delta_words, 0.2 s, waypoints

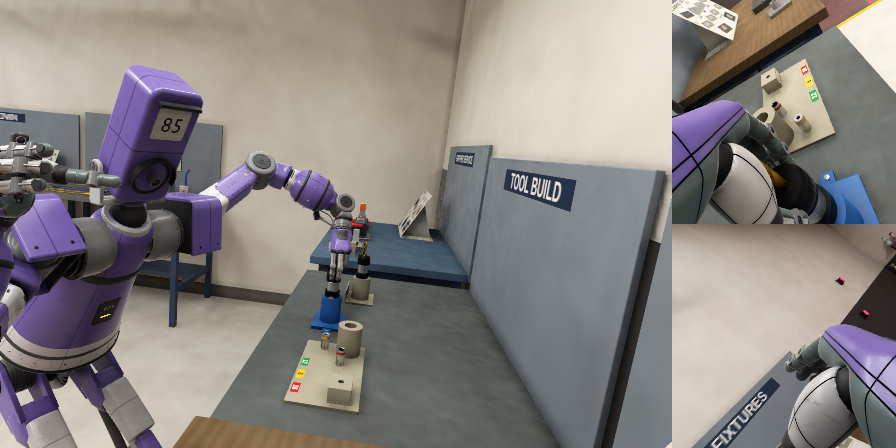R -274 55 473, 99 -10 -6, -9 -28 -96, 96, tips 15 -12 123, 21 106 124, 4 106 125, -13 107 122. L 33 389 1286, 0 100 0, -8 0 100, 37, tips 16 -21 124, 24 -73 125, 5 -72 125, -10 -41 60. Base. Camera 550, 2 18 98, 100 -10 0

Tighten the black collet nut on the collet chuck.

R near 1 tipaway 0 L up 1 cw 29 close 15t502462486i498519495m500518493r500500498 B500500500
